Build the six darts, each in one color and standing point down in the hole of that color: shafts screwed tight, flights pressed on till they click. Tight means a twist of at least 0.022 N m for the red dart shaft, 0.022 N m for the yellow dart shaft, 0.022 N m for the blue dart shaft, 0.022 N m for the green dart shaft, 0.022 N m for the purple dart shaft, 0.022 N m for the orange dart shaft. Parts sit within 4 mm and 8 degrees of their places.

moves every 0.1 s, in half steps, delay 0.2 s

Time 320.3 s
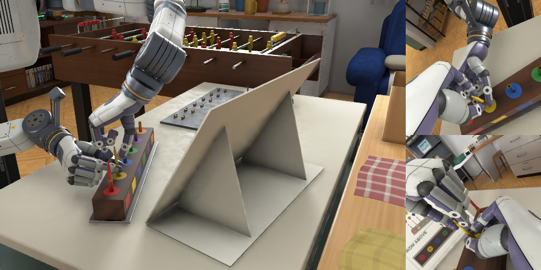C524 R455594425596527496496500400000t515537624i517554626m507544568r490542560l479540555e329598447 L456585425501600500600499506004t515466624i516439625m507456574r490460566l479461560e477519498

L500498502498396500500e517452572
L498500500498412500500e507436542
Rt500506499i500494498m500500499 L500496498498420500500
Rr500500499 L498500500498438500500e489414494
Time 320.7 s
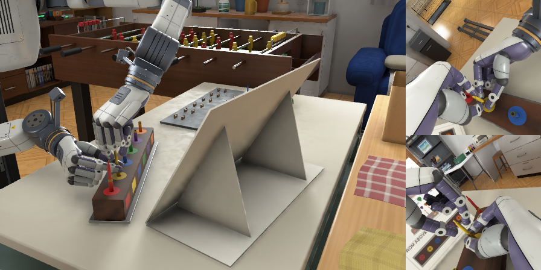C524 R455594425596527496496500400000t515537624i517554626m507544568r490542560l479540555e329598447 L456586425500600501573499569004t515466624i516439625m507456574r490460566l479461560e483513516

Rl500500499 L498498500498456500500
Rt501507498i501494498 L500500500500468500500
Rt501508497i501493497m500500499r500500499 L500500500500470500500
Rt501507498i501494498m500500498r500500499l500501499 L500500500500470500500e470432461
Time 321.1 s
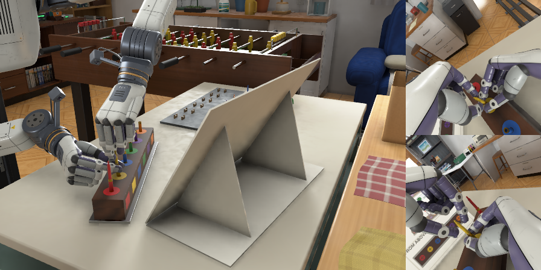C524 R455594425596527496496500400000t515537625i516554626m507544567r490542560l479540554e330598447 L456585425500600500533500595004t515466624i516439625m507456574r490460566l479461560e481496516

Rt500504498i501496498m500500499 L498500502500472500500
Rl500500501 L498500502500472500500
Rt500505498i501494498m500500501r500500501 L498500500500470500500
Rt500507498l501500501 L502500502502450500500
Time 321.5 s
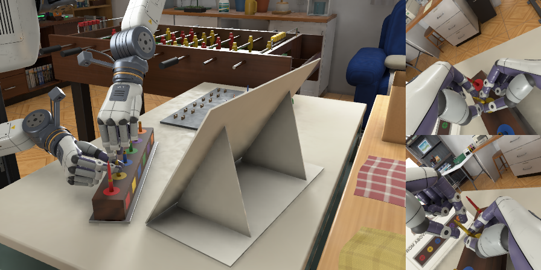C524 R455594425596527496496500400000t515537624i516554626m507544566r490542559l478541553e330598447 L456585425500600500513500599004t515466624i516439625m507456574r490460566l479461560e476484509

Ri501493498r499500500l501500499 L502500502502428500500e522568518
Rt500504499i500496499r500500499 L502498500500410500500
Rr499500500l500499500 L500498498498398498500e497540458
Rm500500501r500500501l500500501 L498500498500388498500
